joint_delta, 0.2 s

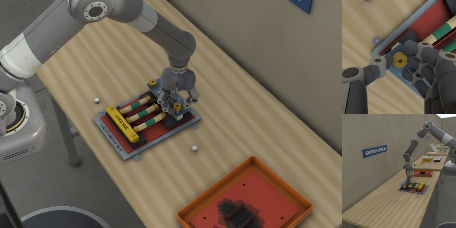R joints 11 46 15 100 -26 44 -146, 610 8 968, -3 3 -100, -82 57 4, 24, tips 0 -22 175, 30 17 177, 0 25 179, -30 16 177. Torso joints 909. Base. Camera 136 -1093 2293, 25 61 -75, 91 -42 -4

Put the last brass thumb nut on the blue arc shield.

R507512505481500525482485t500506499i500499500m500488497r500501500 B500500500
